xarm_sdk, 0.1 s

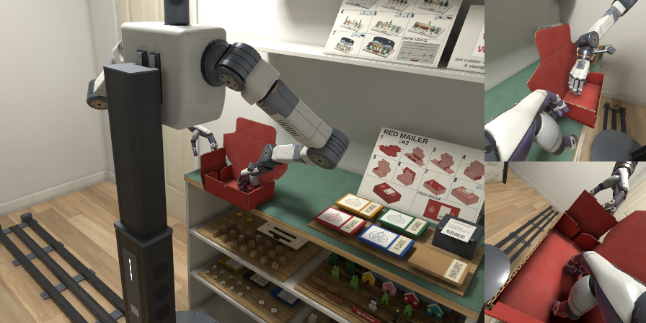R 352 -37 877, 1 1 -100, 4 100 1, 63, tips 15 8 124, 21 85 125, 4 85 125, -12 86 122, -28 88 109. L 319 191 989, -36 -37 -86, -69 73 -2, 47, tips 15 -16 124, 21 -77 126, 4 -77 125, -12 -78 122, -28 -80 109. Base. Camera -675 -896 1590, 69 60 -40, 67 -74 4
right.set_servo_cartesian([352.3, -37.2, 877.0, 179.5, 0.7, 177.7])
right.set_gripper_position(553)
right.move_thumb(14.9, 7.8, 124.0)
right.move_index(20.9, 85.3, 125.3)
right.move_middle(4.1, 85.2, 125.3)
right.move_ring(-12.3, 86.5, 121.6)
right.move_little(-27.8, 88.4, 109.4)
left.set_servo_cartesian([318.9, 191.1, 989.2, -178.4, -30.7, -137.5])
left.set_gripper_position(413)
left.move_thumb(15.3, -15.6, 124.2)
left.move_index(21.2, -77.4, 125.8)
left.move_middle(4.2, -77.3, 124.9)
left.move_ring(-12.3, -78.2, 121.9)
left.move_little(-27.9, -80.0, 109.3)
base.move(0.0, 0.0, 0.0)

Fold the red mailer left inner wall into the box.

right.set_servo_cartesian([350.8, -40.7, 863.2, 180.1, 0.1, 177.7])
right.set_gripper_position(418)
right.move_thumb(15.8, 17.9, 123.6)
right.move_index(21.0, 85.0, 125.3)
right.move_middle(3.6, 85.7, 126.3)
right.move_ring(-12.3, 86.3, 121.6)
right.move_little(-27.9, 88.3, 109.4)
left.set_servo_cartesian([330.5, 175.1, 992.0, -174.6, -26.5, -146.8])
left.set_gripper_position(423)
left.move_thumb(15.4, -15.5, 124.2)
left.move_index(21.2, -79.3, 124.8)
left.move_middle(4.2, -77.4, 124.9)
left.move_ring(-12.3, -78.1, 121.8)
left.move_little(-27.9, -80.5, 109.3)
base.move(0.0, 0.1, 0.0)
